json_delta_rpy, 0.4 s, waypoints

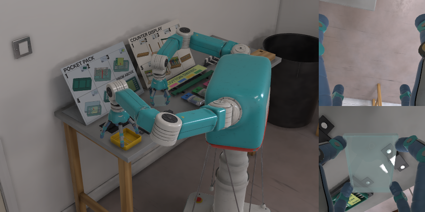R 411 -50 875, 0 -1 -100, -93 36 -1, 82, tips 0 -49 123, 46 0 123, 0 46 123, -49 0 123. L 446 387 960, 1 -1 -100, -87 -50 -1, 126, tips 0 72 123, 72 0 123, 0 -73 123, -73 0 123. Base. Camera -129 1677 2000, 25 -80 -54, -95 -30 0

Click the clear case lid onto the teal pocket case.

{"right": {"position": {"x": -0.8, "y": 105.3, "z": -1.7}, "rotation": {"roll": 0.4, "pitch": -0.5, "yaw": -35.2}, "grip": 0.53, "thumb": {"thumb_x": 0.0, "thumb_y": 10.2, "thumb_z": -0.8}, "index": {"index_x": -16.0, "index_y": 0.0, "index_z": -2.4}, "middle": {"middle_x": -1.0, "middle_y": -17.0, "middle_z": -2.0}, "ring": {"ring_x": 18.0, "ring_y": 0.0, "ring_z": -1.6}}, "left": {"position": {"x": 0.1, "y": 0.3, "z": -0.2}, "thumb": {"thumb_x": 0.0, "thumb_y": 0.9, "thumb_z": 0.0}, "index": {"index_x": -0.1, "index_y": 0.0, "index_z": 0.1}, "middle": {"middle_x": 0.0, "middle_y": 0.1, "middle_z": 0.1}, "ring": {"ring_x": -0.1, "ring_y": 0.0, "ring_z": -0.2}}, "base": {"forward": -0.1, "left": 0.0, "turn_left": 0.0}}
